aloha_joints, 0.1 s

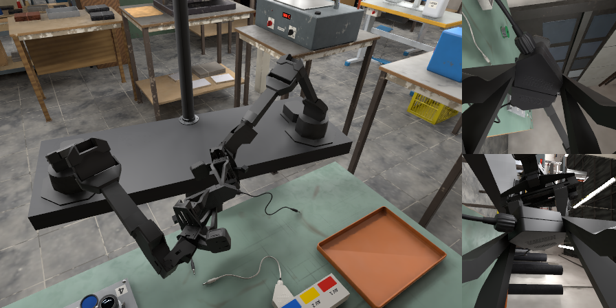R joints 24 56 54 85 111 -41, 431 -97 126, -71 71 5, -22 -29 93, 50. L joints 69 39 87 -123 59 26, 417 -55 137, 92 -39 8, -21 -31 93, 46. Camera 965 -256 718, -73 29 -62, 35 94 2
[1.206, 0.673, 1.526, -2.150, 1.029, 0.448, 0.70, 0.418, 0.978, 0.941, 1.492, 1.935, -0.723, 0.76]

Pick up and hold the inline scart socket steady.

[1.205, 0.679, 1.528, -2.166, 1.038, 0.485, 0.54, 0.418, 0.978, 0.941, 1.488, 1.935, -0.716, 0.60]
